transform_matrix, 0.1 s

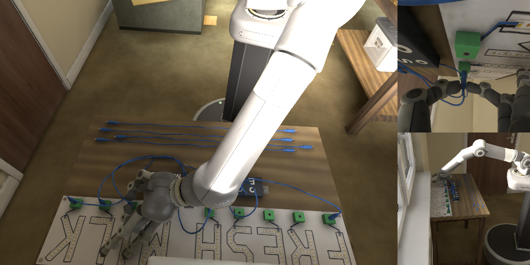R 773 -181 49, 22 -77 -60, 96 29 -3, 8, tips 0 -17 156, 30 114 166, 0 14 158, -30 115 165. Base. Camera 892 53 645, -54 -19 -82, -35 94 2
matrix: -0.196 0.956 0.217 0.773 0.571 0.291 -0.767 -0.181 -0.797 -0.026 -0.603 0.049; gripper: 0.008; thumb: 0.000 -0.017 0.156; index: 0.030 0.114 0.166; middle: 0.000 0.014 0.158; ring: -0.030 0.115 0.165
base: 0.000 0.000 0.000

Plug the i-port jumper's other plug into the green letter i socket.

matrix: -0.196 0.956 0.217 0.772 0.570 0.291 -0.768 -0.178 -0.798 -0.027 -0.602 0.051; gripper: 0.027; thumb: 0.000 -0.026 0.158; index: 0.030 0.125 0.157; middle: 0.000 0.024 0.160; ring: -0.030 0.124 0.157
